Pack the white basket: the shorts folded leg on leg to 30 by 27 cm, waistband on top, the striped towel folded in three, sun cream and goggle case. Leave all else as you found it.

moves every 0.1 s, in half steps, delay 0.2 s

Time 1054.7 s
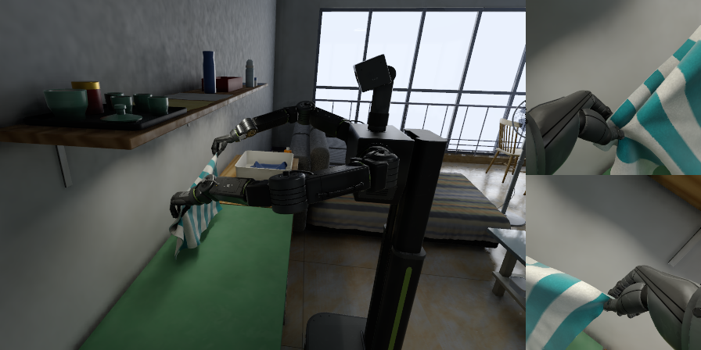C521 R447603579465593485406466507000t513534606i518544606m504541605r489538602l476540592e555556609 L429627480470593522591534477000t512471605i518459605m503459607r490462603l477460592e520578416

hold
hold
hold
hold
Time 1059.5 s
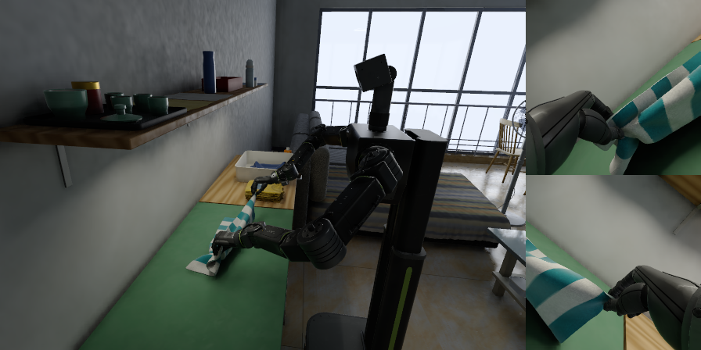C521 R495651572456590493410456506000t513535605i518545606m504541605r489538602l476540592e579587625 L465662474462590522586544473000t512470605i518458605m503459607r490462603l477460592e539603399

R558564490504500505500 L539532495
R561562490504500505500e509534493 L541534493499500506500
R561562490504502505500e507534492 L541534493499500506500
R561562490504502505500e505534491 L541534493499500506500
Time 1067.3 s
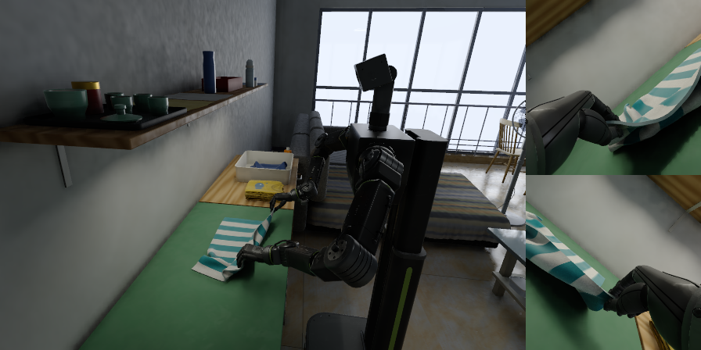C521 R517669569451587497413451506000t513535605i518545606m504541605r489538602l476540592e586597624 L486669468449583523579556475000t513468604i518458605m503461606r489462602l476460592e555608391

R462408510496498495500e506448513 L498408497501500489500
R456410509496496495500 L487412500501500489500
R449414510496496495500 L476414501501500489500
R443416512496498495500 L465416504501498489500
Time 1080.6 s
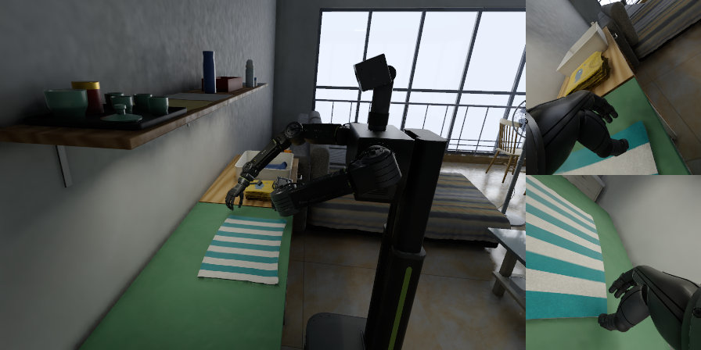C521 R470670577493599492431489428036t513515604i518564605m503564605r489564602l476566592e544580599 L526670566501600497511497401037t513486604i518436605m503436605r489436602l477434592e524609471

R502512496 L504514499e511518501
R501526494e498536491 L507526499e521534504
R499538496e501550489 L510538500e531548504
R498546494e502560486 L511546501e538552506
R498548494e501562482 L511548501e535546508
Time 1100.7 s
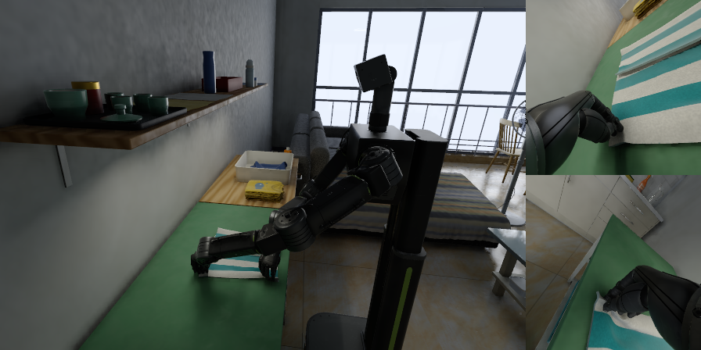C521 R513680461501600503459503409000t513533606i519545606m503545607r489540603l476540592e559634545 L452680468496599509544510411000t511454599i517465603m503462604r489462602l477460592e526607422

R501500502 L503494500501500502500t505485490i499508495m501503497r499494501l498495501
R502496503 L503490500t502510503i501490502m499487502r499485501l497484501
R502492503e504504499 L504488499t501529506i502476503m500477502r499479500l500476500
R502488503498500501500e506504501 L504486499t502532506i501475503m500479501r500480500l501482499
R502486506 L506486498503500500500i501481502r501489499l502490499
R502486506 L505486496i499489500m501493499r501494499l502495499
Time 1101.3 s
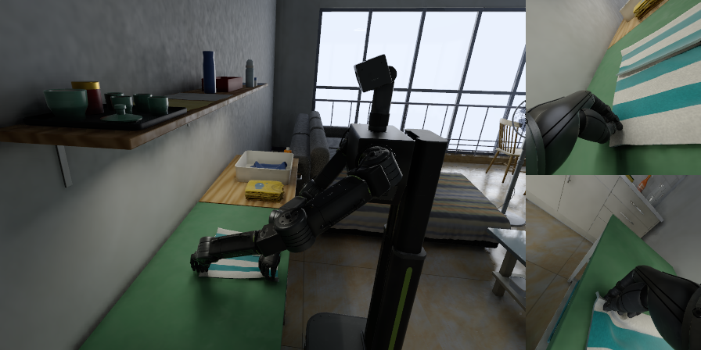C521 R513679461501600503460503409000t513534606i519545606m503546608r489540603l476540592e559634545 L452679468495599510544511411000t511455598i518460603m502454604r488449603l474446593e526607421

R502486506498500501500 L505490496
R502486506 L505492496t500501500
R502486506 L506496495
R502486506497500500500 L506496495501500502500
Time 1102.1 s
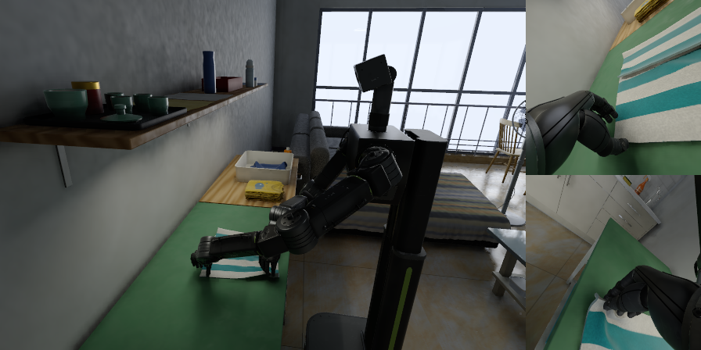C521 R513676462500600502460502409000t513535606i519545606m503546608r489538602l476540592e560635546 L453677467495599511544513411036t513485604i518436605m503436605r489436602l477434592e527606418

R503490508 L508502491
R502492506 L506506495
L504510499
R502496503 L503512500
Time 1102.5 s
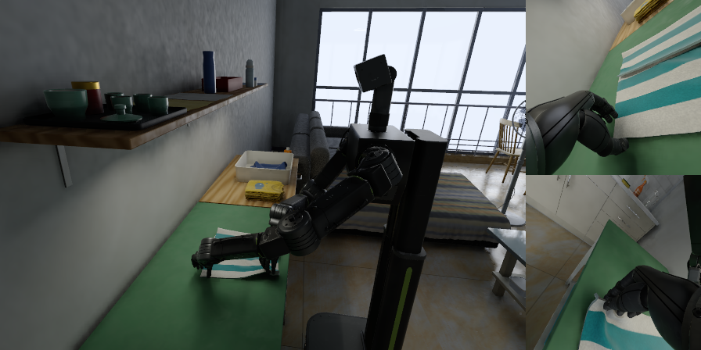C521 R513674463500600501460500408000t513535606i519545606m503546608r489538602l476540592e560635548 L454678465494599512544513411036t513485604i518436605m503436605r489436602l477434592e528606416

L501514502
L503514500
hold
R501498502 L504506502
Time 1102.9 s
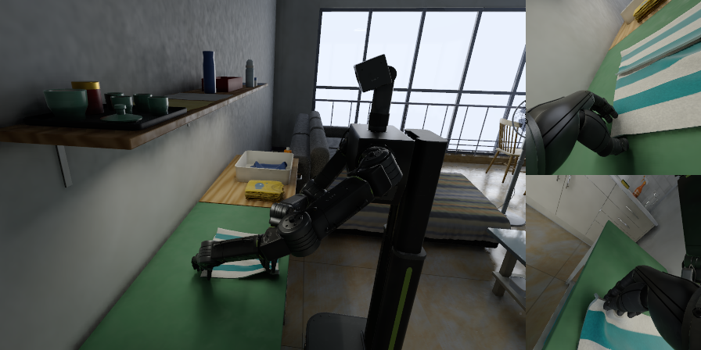C521 R513673463499600500460500408000t513535606i519545606m503546608r489538602l476540592e560635548 L454680465494599512544513411036t513485604i518436605m503436605r489436602l477434592e528607417

hold
hold
Lt500501500
Lt500498500i500503500m500502500r500503500l500503500
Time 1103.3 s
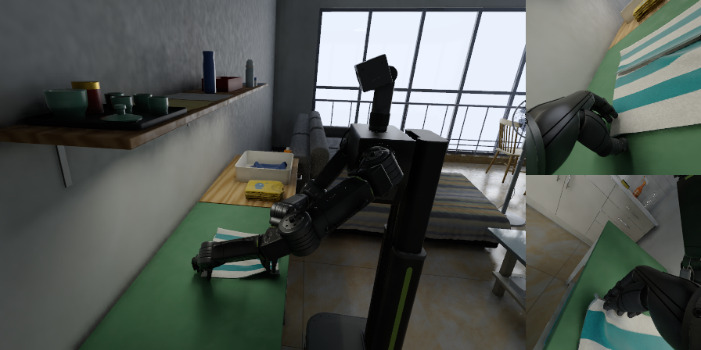C521 R513673463499600500460500408000t513535606i519545606m503546608r489538602l476540592e560635548 L454680464494599511544513411036t513485604i518436605m503436605r489436602l477434592e528608418

L501504504t500495500i500505500m500504500r500505500l500505500
L501504507t500496500m500504500l500505500
L499504508t500496500i500505500m500504500r500505500l500505500
L499504511t500495500i500505500m500504500r500505500l500505500
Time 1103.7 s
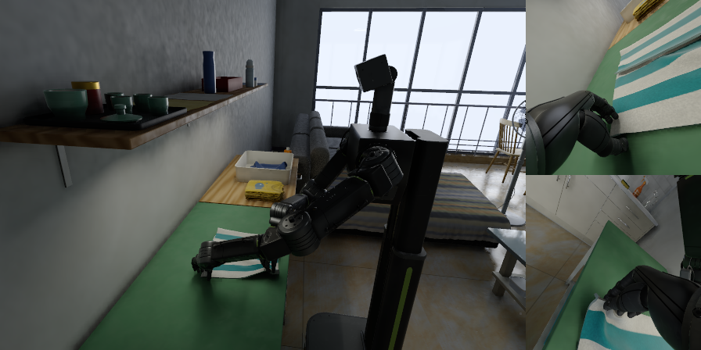C521 R513673463499600500460500408000t513535606i519545606m503546608r489538602l476540592e560635548 L454680464495599511544512411034t513485604i518439605m503438605r489438602l477437592e528608418

L499504511i500505500m500504500l500505500
L499504511t500499500i500505500m500504500r500504500l500505500
L499504511i500505500m500504500r500504500l500505500
L499504511i500505500m500504500r500504500l500505500
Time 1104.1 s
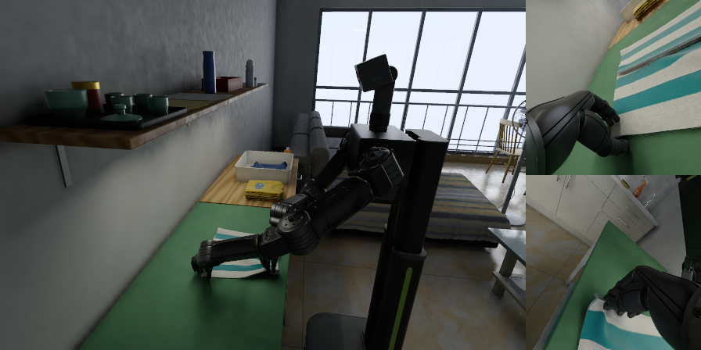C521 R513673463499600500460500408000t513535606i519545606m503546608r489538602l476540592e560635548 L453680465495599511544512411030t513487605i518446605m503444605r489445602l477444592e527608419

L499504511i500505500m500504500r500505500l500505500
L499504511t499496500i500505500m500504500r500505500l500505500
L500504513i500506500m500504500r500505500l500505500
L500504513i500506500m500504500r500505500l500505500
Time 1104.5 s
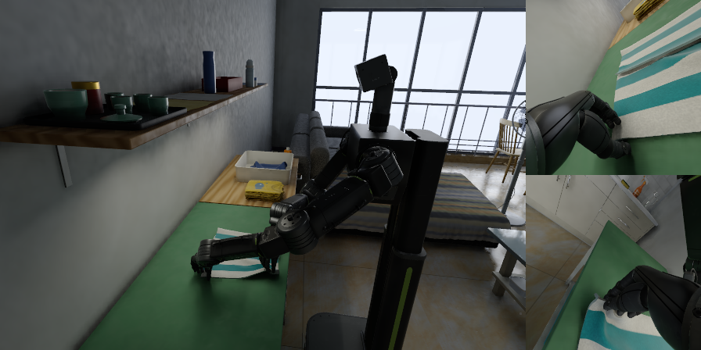C521 R513673463499600500460500408000t513535606i519545606m503546608r489538602l476540592e560635548 L453680466495599511544512411029t513492605i518451606m504448605r489450602l477450592e527608420

L497506512t500494500i500506499m500504500r500505500l500505500
L499506511i500506498m500504500r500505500l500505500
Li500505498m500505500r500505500l500505500
Lt500492500i500503499m500505500r500505500
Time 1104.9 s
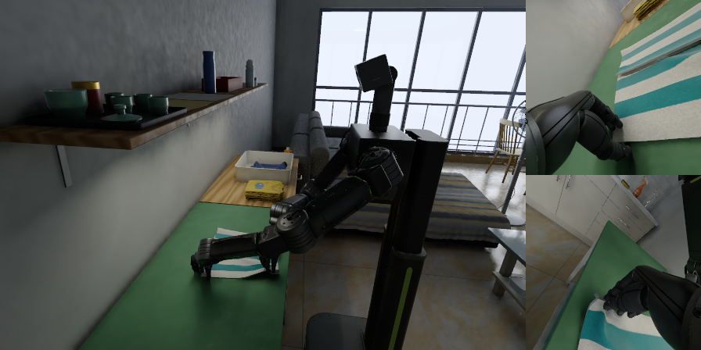C521 R513673463499600500460500408000t513535606i519545606m503546608r489538602l476540592e560635548 L452680467495599511544512411028t513496605i518458605m504453605r489456602l476456592e526608421

L501504507m500505500l501502500
Lm500505500
Lt500485500i499499501m500501500
Lt501469496i499507497m500504497
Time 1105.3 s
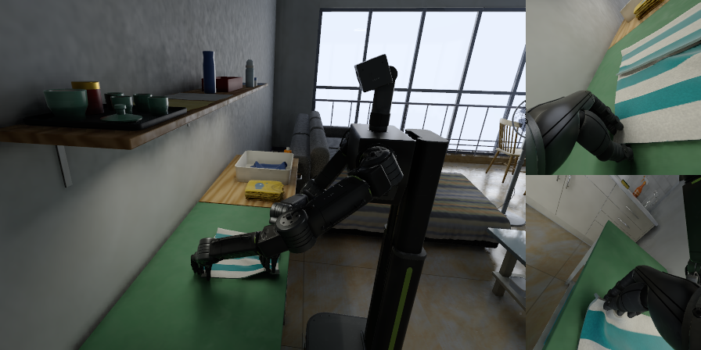C521 R513673463499600500460500408000t513535606i519545606m503546608r489538602l476540592e560635548 L452680468495599511544512411025t513498604i518462604m503459605r489462602l477460592e526608422

Lt503453487i498516491m501509494
Lt506447476i496522485m502514492
Lt505460478i497517488m502512494
Lt505465480
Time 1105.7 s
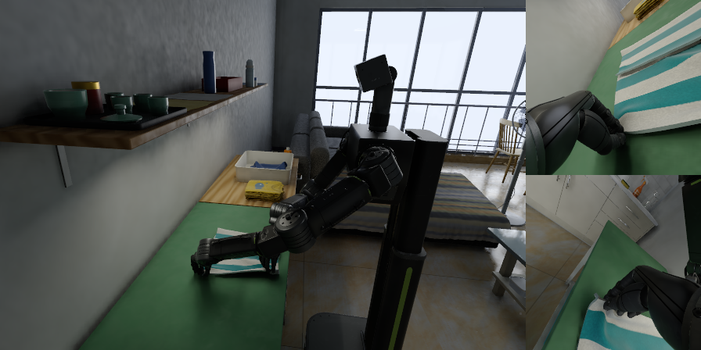C521 R513673463499600500460500408000t513535606i519545606m503546608r489538602l476540592e560635548 L452681468495599511544512411000t513473602i517469601m503463603r489462602l477460592e526608422

Lt506464479
Lt506463478
hold
L502498503
L502492503
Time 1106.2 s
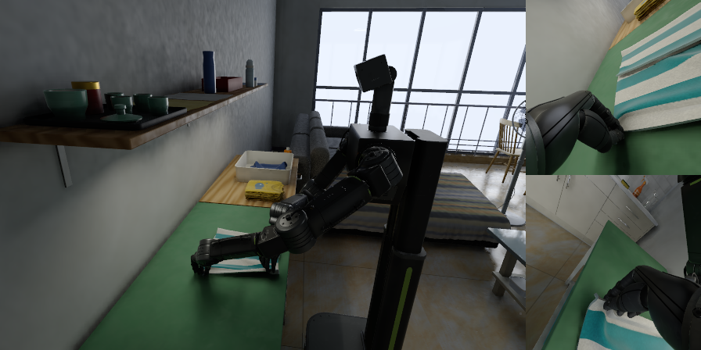C521 R513673463499600500460500408000t513535606i519545606m503546608r489538602l476540592e560635548 L452680468494599512544513411000t512472603i517468601m503463604r489462602l477460592e526608422

L502484506e495486497
L502474509499500498500
L501466512497500500500
L504464512496500498500
L503466510
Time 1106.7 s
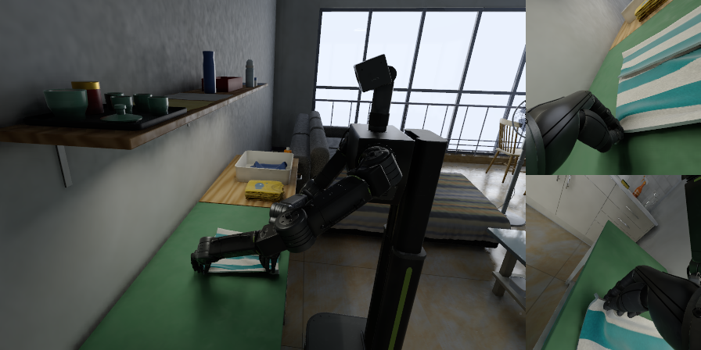C521 R513673463499600500460500408000t513535606i519545606m503546608r489538602l476540592e560635548 L452679469494599512544513411000t512472603i517468601m503462605r489462602l477460592e526607421

L503474508
L502482506
hold
hold
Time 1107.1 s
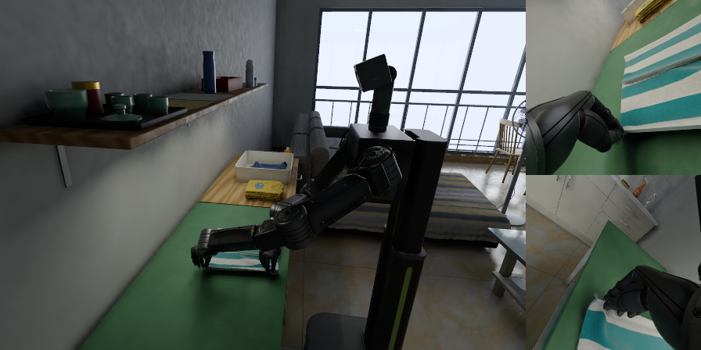C521 R513673463499600500460500408000t513535606i519545606m503546608r489538602l476540592e560635548 L452674470495599510544511411000t512471603i517468601m503462605r489462602l477460592e525603419

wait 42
R503494508 L503492508
R503488513 L504486512498500501500
R503480520498500501500 L506476521
R501474527496500501500 L508466529496500501500
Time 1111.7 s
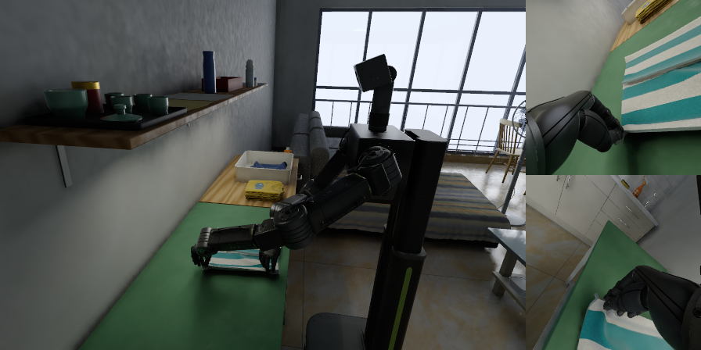C521 R513673463499600500460500408000t513535606i519545606m503546608r489538602l476540592e560635548 L452673471495599510544511411000t511471603i517468601m503462605r489462602l477460592e525603419

R503468533494500502500 L510460538496500501500
R504464540494500502500 L509456544496500501500
R503460543494500502500 L509452547496500501500
R505458545494500502500e510506538 L509450547495500504500
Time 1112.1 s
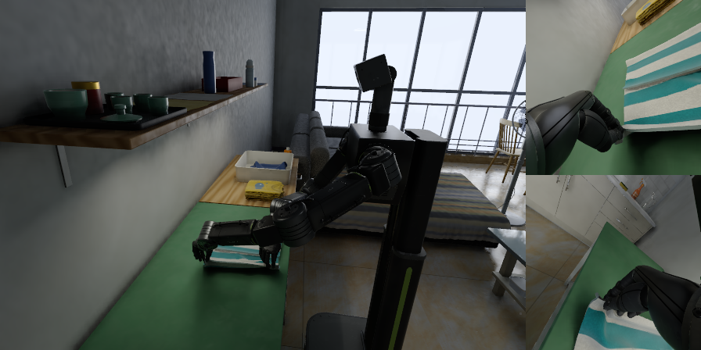C521 R513670466499600499460499408000t513535606i519545606m503546608r489538602l476540592e560635552 L453670474495599509544510411000t511471602i517468601m503462605r489462602l477460592e524600418

R505456545494500502500 L510450548495502504500t508465478e482460509
R507456545494500502500 L508450549495502504500
R507458545494500502500 L508450549
R507460548494500502500 L507452551494502502500
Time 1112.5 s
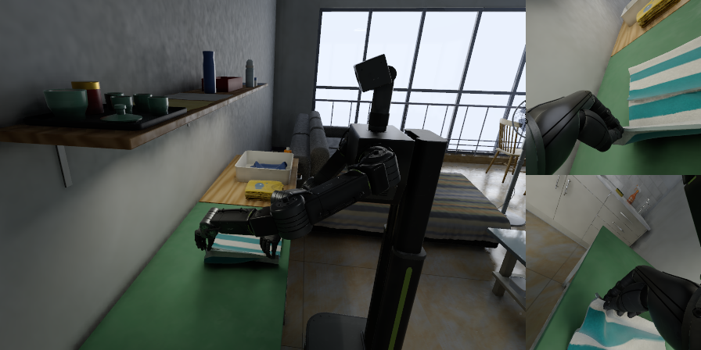C521 R513664473497600495460495409000t513535606i519545606m503546608r489538602l476540592e562636558 L453662481493600506544508410000t511469602i517468601m503461606r489462602l477460592e522594418

R507462548494500502500 L508456552
R506466549494502502500 L508462555495502504500
R508470552494500502500 L509466557495500504500
R508472555494500502500 L510470561494500505500t508466478
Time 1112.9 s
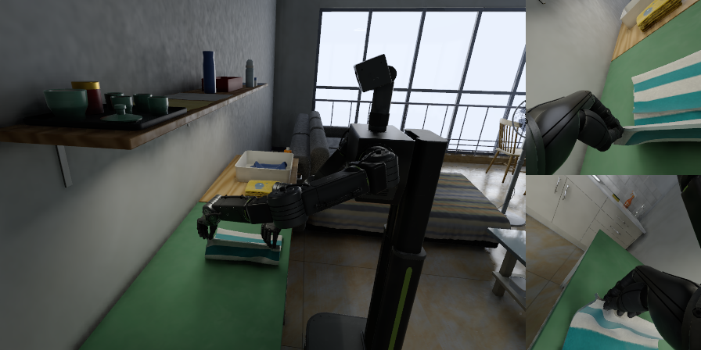C521 R514657480496600492460491409000t513535606i519545606m503546608r489538602l476540592e563636565 L454655489492600503543506410000t510469602i517468601m503460606r489462602l477460592e519588420

R509478557494500502500 L511474563
R507484558 L509480564494500505500e483476544
R509494557 L511492563e481484550
R508504555 L510504561495500504500
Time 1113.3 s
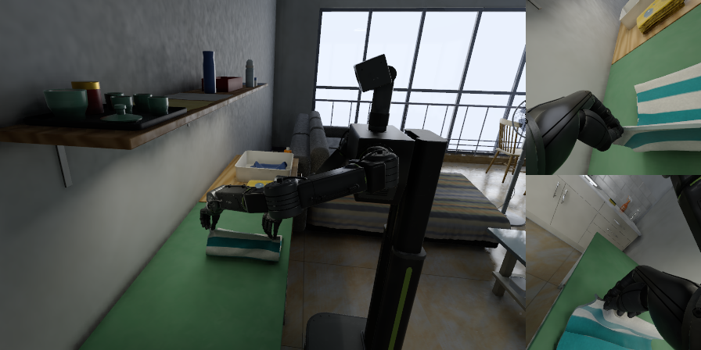C521 R515653488495599489460487409000t513535606i519545606m503546608r489538602l476540592e565636572 L455650498490600500543505410000t510468602i517468601m503460606r489462602l477460592e517585425

R509516554 L510518558495500504500
R508526552503500500500 L509528557
R508534552 L509534557498500504500
R508538552e526494543 L510540555498500504500
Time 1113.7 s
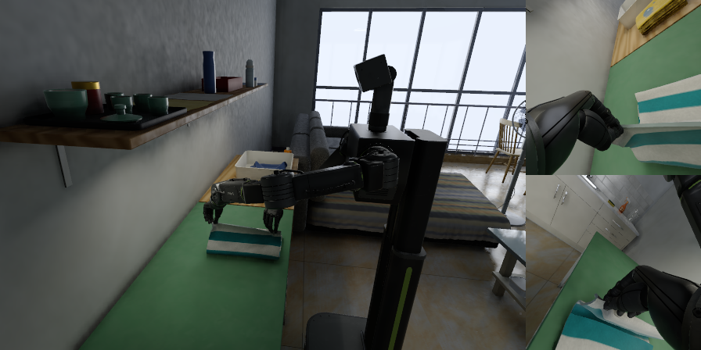C521 R516652496494599488460486409000t513535606i519545606m503546608r489538602l476540592e569636579 L456650506489599498543503410000t510467601i517468601m502459607r489462602l477460592e514582432

R508538549502500499500 L509540554498500504500
R508538549 L511540553497500502500
R507536548502500499500 L510538551497500502500
R507536548 L511540550
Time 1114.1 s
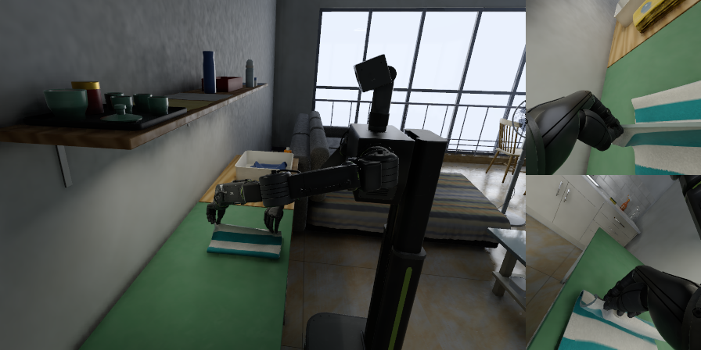C521 R517658505494599489460487409000t513535606i519545606m503546608r489538602l476540592e574635586 L457656515487599496542502409000t510466601i517468601m502459607r489462602l477460592e513586440

R507536545502500499500 L510540548498498504500
R507538545 L509542547498498504500
R509538544 L509542547m503516490
R508540542502500499500 L507544545497498502500t508469480
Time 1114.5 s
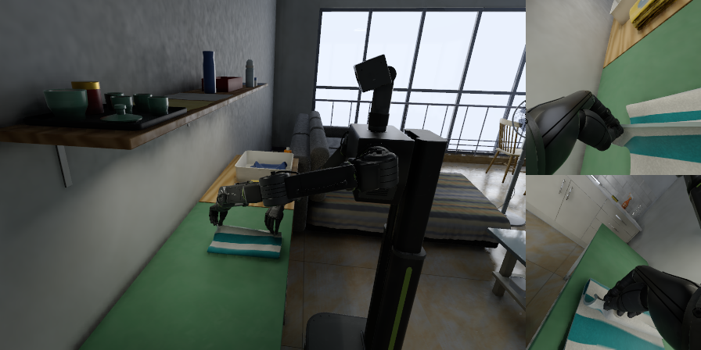C521 R518664512495599489460488409000t513535606i519545606m503546608r489538602l476540592e578635591 L458663523486599495543501410000t510466601i517468601m502459607r489462602l477460592e514590449

R508540539 L508542542
R507536535 L508540537
R507530528503500500500 L508532529500498503500
R505524522 L506526521
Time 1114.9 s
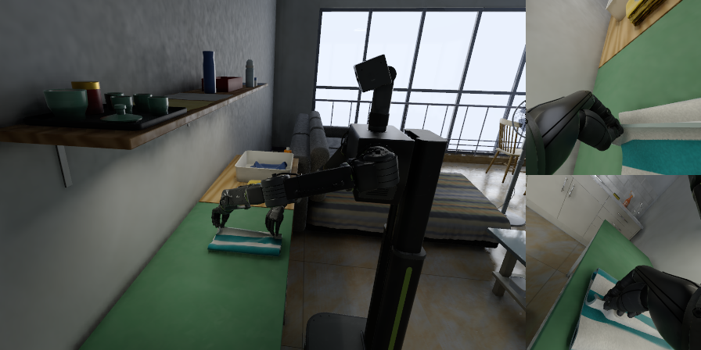C521 R518670518495599490460489409000t513535606i519545606m503546608r489538602l476540592e582634595 L459669530485599494543501410000t510466601i517468601m503459607r489462602l477460592e515595458

L504514512
hold
L504502502
hold
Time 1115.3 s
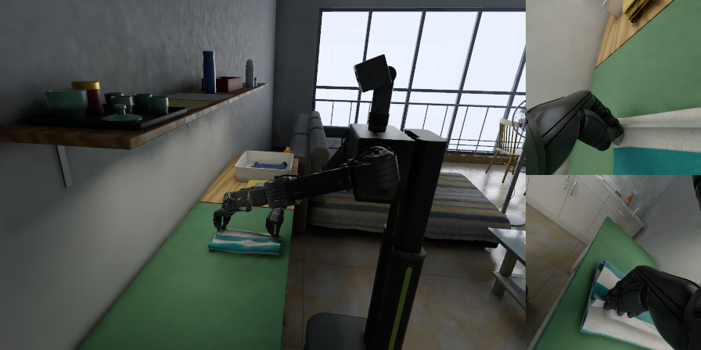C521 R519675523495599491460489409000t513535606i519545606m503546608r489538602l476540592e585633597 L460674535485599493544500410000t510466601i517468601m503459607r489462602l477460592e518599464

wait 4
R503500498 L502498496
R502500496
hold
L502498496
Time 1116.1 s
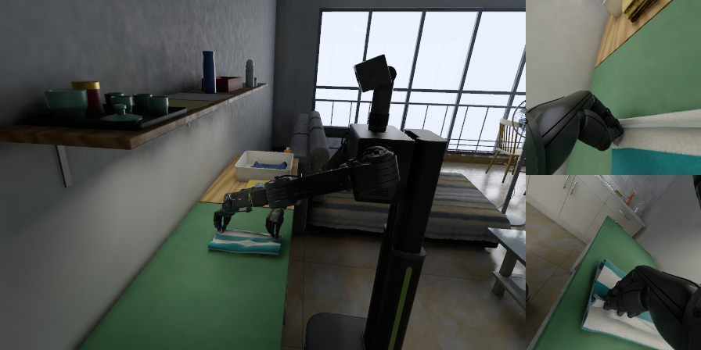C521 R519675523495599491460490409000t513535606i519545606m503546608r489538602l476540592e585633597 L460675535484599493544501410000t510466601i517468601m503459607r489462602l477460592e518599464

hold
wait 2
R502498503t507546468i495471483 L504496502t508469481i497515490m503515491
R505498509t504533482i497482491m501491494r499508502l498506502 L508496507t506479489i499504497m501505495r499492502l498494501e498494514
R506500513t501506496i499506500m500510498r498518502l497520502 L509496511t504502501i502480505m500483501r498483502l497481502
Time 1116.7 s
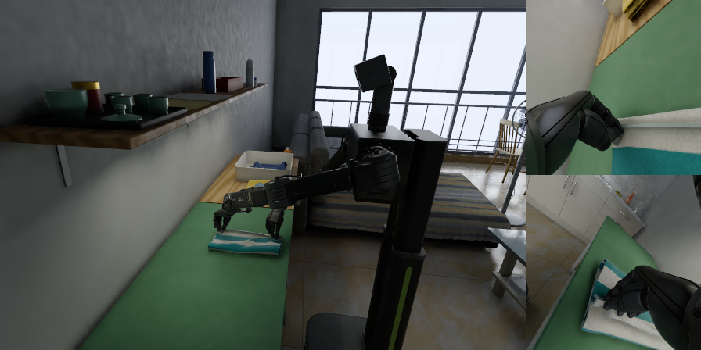C521 R519675523495599491460490409000t513535606i519545606m503546608r489538602l476540592e585633597 L460675535484599493544501410000t510466601i517468601m503459607r489462602l477460592e518599464

R505500516t499476500i499521500m500519499r500526501l500528500 L510498513t503524504i501468505m501475499r500474500l500471500
R505500516t500471499i499521499m501522499r500521499 L510498513t503530504i500464503m501473499r500478500
R505498516t500470498i499521497m501517498r502512499 L510498513t501524502i498472498m501484498r501488499l502487498
R505498516t500487499i500509499m500508499r501508499l502506499 L510498513t500510500i498481496r501492499l501494499
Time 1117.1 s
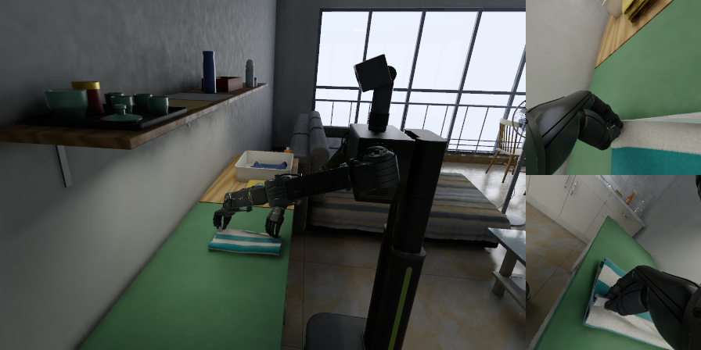C521 R520675525495599491460490409006t513534604i518552607m503554606r488554604l474557594e586633598 L460675536484599493544501410007t512469602i519453605m502445607r488446604l474443594e518598466

R504498518t500497500 L508498514t500502500i498488496m501499499
R502498516 L508498514
R504498518i500499500m500499500 L510498515i499496499m501502499
R504498518 L511496514499500498500i500499501
